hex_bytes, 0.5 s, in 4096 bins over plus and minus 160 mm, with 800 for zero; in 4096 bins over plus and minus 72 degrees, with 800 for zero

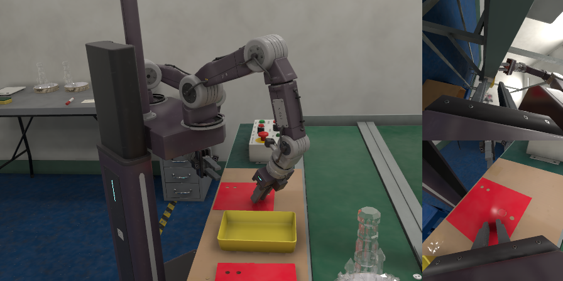R 106 643 1213, -33 82 46, 81 0 58, 20. L -21 662 1450, 43 0 -90, 1 -100 0, 29. Camera 661, -2 35 94, 100 6 0

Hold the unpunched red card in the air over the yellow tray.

A238B8982800800800D1A800800800800800800BBB
